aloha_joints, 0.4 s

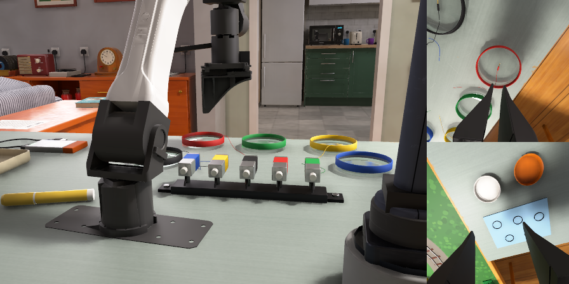R joints 1 23 78 78 90 1, 398 -294 118, 3 0 -100, 1 100 0, 75. L joints 0 32 72 76 89 -68, 453 335 81, -1 -2 -100, 93 36 -2, 15. Camera -338 56 217, 92 31 -24, 31 -95 -2
[0.008, 0.560, 1.261, 1.333, 1.555, -1.191, 0.20, 0.013, 0.396, 1.354, 1.358, 1.567, 0.026, 1.00]

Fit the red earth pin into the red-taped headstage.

[0.009, 0.567, 1.367, 1.256, 1.556, -1.254, 0.20, 0.013, 0.396, 1.354, 1.358, 1.567, 0.026, 1.00]
